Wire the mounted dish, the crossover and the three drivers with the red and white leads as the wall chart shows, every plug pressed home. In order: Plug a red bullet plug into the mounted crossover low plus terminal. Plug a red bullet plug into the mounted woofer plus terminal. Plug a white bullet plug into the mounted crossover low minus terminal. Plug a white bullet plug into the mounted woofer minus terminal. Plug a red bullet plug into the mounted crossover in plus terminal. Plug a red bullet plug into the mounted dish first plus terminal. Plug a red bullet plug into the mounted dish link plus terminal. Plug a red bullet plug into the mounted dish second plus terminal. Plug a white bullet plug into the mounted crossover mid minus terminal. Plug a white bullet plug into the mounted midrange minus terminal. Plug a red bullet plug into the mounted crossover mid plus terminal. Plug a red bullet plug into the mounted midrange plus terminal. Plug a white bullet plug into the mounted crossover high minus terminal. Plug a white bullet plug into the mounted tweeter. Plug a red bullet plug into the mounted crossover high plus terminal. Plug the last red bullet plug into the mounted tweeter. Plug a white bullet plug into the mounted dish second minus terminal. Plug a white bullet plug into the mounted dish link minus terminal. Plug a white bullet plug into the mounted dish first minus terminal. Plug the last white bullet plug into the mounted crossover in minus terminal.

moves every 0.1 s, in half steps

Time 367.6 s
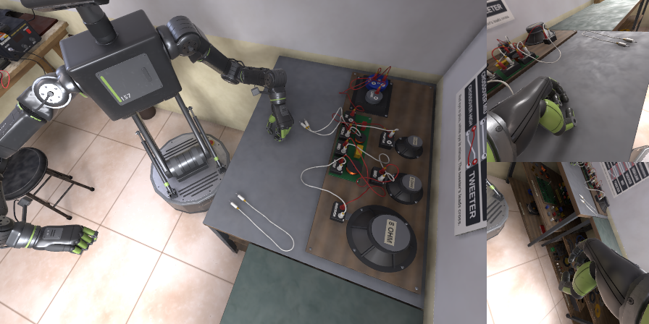C563 R360690277505598480597500526011t518528607i518565607m507544574r490540566l478539559e286650331 L513705380469591473443505582004t519468605i518440608m507457574r490460566l479460560e471696464

Li500505500
Lt498498502
Lt498497502i500504501
Lt498496502i500504501
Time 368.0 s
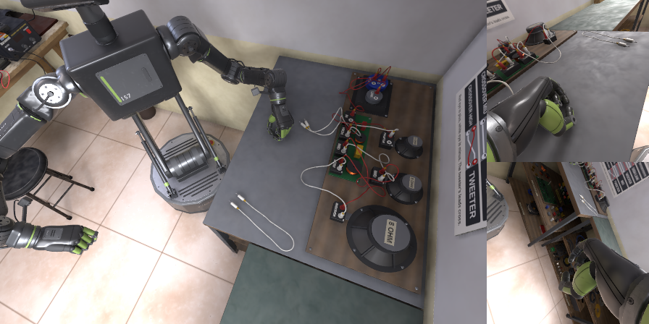C563 R360691277505598480597501526011t518528607i518565607m507544574r490540566l478539559e286650331 L513705380469591473443505582000t519466605i519445608m507457574r490460566l479460560e471696464

Li500504500
Lt498497501i500504500
Lt498497501
L501514498
L501512498t498501501
Lt499498499i501504498m500499499r500500498l500500498
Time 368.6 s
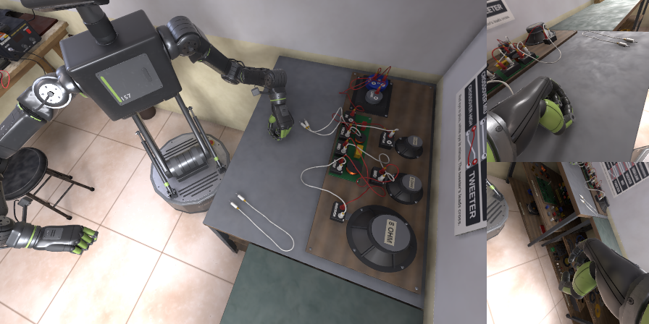C563 R360691277505598480597501526011t518528607i518565607m507544574r490540566l478539559e286650331 L513705379469591473443505582000t519462605i519449607m507457574r490460566l479460560e471696464

Lt499495497i501507496m500500497r500500497
L500510500t499493497i501507496m500500497l501500497
Lm500500497r500500497
Lm500500497r500500497l501499498
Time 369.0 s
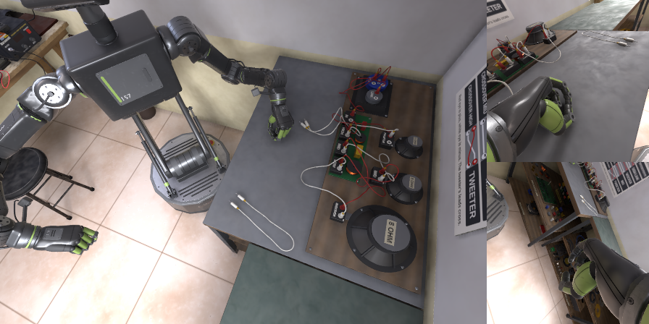C563 R360691277505598480597501526011t518528607i518565607m507544574r490540566l478539559e286650331 L513705379469591473443505582000t520461604i523451606m507457570r491460562l479460557e471696464

Li498506497l500500498
L500504500t499497499i497502498m499500500r499500500l501500500
L500498500t498505502i496493501m500500503r500500502l500500502
Lt499509503i497486501m500500505r500500504l500501503
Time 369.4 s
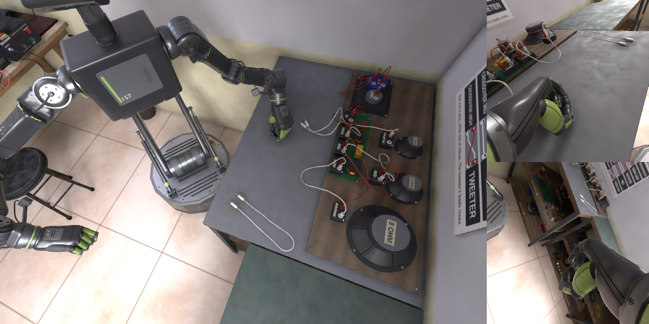C563 R361691277505598480597501526011t518528607i518565607m507544574r490540566l478539559e286650331 L513705379468591473443504582000t518462604i520447607m506457571r490460563l479460557e471696464

L503496499t499510502i498486501m500500505r500499503
L502486501t499510502i498491501m500500502r500500502l500500502
L507470505t499508502m500500501r500500502
L534444527t499502501l500500501
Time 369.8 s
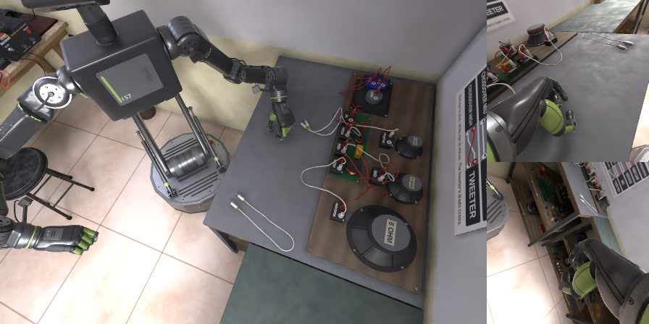C563 R361691277505598480597501526011t518528607i518565607m507544574r490540566l478539559e286650331 L514701380468591473443504582012t518473607i517435608m506457574r490460566l479461559e473695464

L559426546t500499500
L551442538
L527470519
Lt500499500
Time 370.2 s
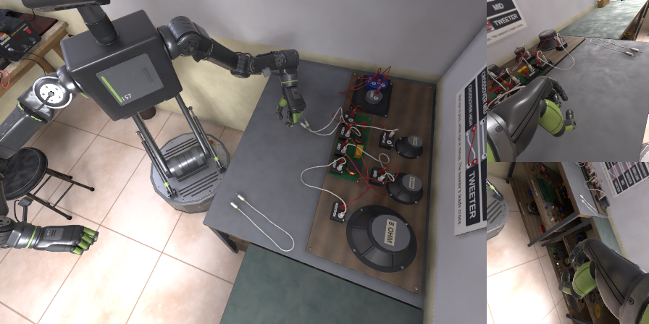C563 R361691277505598480597501526011t518528607i518565607m507544574r490540566l478539559e286650331 L523691387468591473443505582011t517472607i517435608m506457574r490460566l479461560e481690465

hold
L500500500
hold
hold
B503497500
